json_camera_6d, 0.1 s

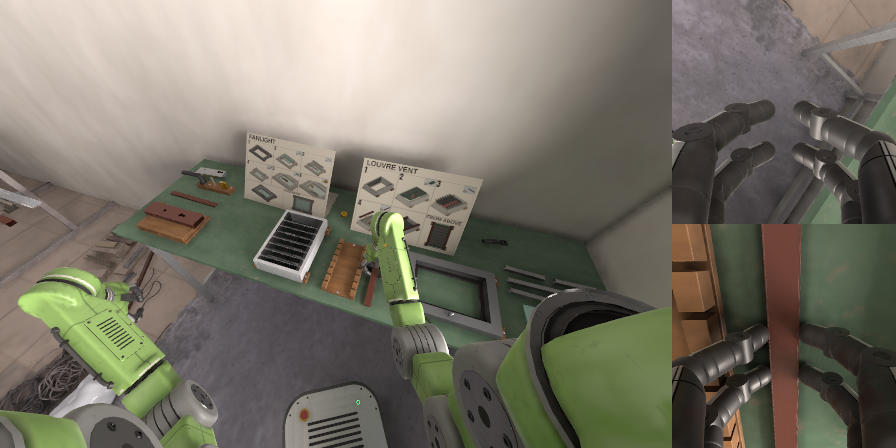R 144 169 823, 0 65 76, 95 23 -20, 21, tips 19 -18 147, 18 19 147, -18 19 147, -18 -19 147. L -566 229 619, -30 41 86, -27 -90 33, 13, tips 18 14 147, 18 -14 147, -18 -14 146, -18 15 146. Base. Camera 748, 0 -65 -76
{"right": {"position": [0.144, 0.169, 0.823], "rotation": [0.303, -0.721, 0.623, 0.953, 0.229, -0.198], "gripper": 0.021, "thumb": [0.019, -0.018, 0.147], "index": [0.018, 0.019, 0.147], "middle": [-0.018, 0.019, 0.147], "ring": [-0.018, -0.019, 0.147]}, "left": {"position": [-0.566, 0.229, 0.619], "rotation": [-0.914, 0.132, -0.383, -0.271, -0.903, 0.334], "gripper": 0.013, "thumb": [0.018, 0.014, 0.147], "index": [0.018, -0.014, 0.147], "middle": [-0.018, -0.014, 0.146], "ring": [-0.018, 0.015, 0.146]}, "base": [0.000, 0.000, 0.000]}

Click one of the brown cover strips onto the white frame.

{"right": {"position": [0.144, 0.169, 0.823], "rotation": [0.303, -0.720, 0.624, 0.953, 0.229, -0.199], "gripper": 0.025, "thumb": [0.019, -0.021, 0.147], "index": [0.018, 0.020, 0.146], "middle": [-0.018, 0.020, 0.146], "ring": [-0.018, -0.022, 0.147]}, "left": {"position": [-0.566, 0.229, 0.620], "rotation": [-0.914, 0.132, -0.383, -0.270, -0.903, 0.334], "gripper": 0.012, "thumb": [0.018, 0.014, 0.146], "index": [0.018, -0.014, 0.147], "middle": [-0.018, -0.014, 0.146], "ring": [-0.018, 0.015, 0.146]}, "base": [0.000, 0.000, 0.000]}
